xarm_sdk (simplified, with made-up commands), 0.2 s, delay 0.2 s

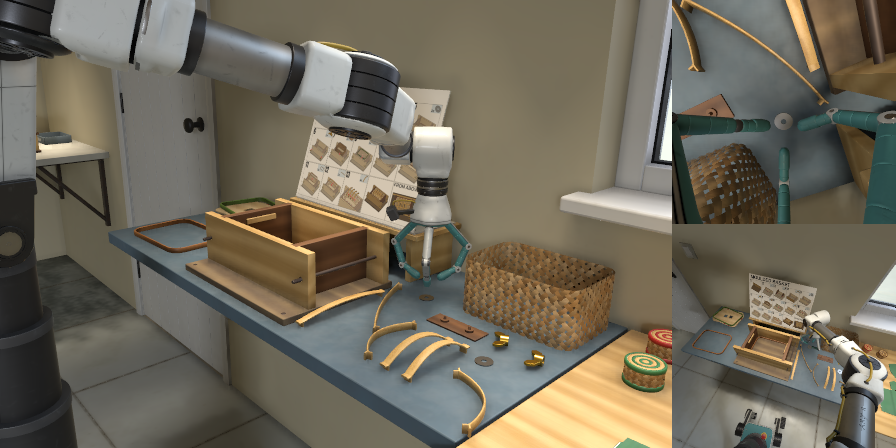R 693 -262 16, 0 0 -100, 86 51 0, 40, tips 0 -26 167, 23 13 167, -23 13 167. Base. Camera -230 -888 483, 69 66 -28, 69 -72 0
arm.set_servo_cartesian([693.4, -262.3, 15.6, -179.9, 0.2, 120.6])
arm.set_gripper_position(196)
arm.move_thumb(0.0, -26.5, 167.4)
arm.move_index(23.1, 13.3, 167.2)
arm.move_middle(-22.9, 13.5, 167.3)
base.move(0.0, 0.0, 0.0)

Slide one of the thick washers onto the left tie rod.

arm.set_servo_cartesian([693.5, -258.5, 6.5, -179.9, 0.2, 120.6])
arm.move_thumb(0.0, -26.8, 167.1)
arm.move_index(23.2, 13.4, 167.1)
arm.move_middle(-23.3, 13.5, 167.1)
base.move(0.0, -0.2, 0.0)
